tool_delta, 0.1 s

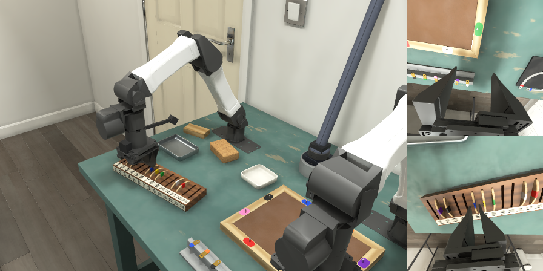R -156 593 847, 1 100 0, 78 -1 -62, 16. L 223 540 401, 0 100 4, 58 3 -81, 75. Camera 649, 0 51 86, 100 0 0

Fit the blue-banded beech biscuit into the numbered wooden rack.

R500500502
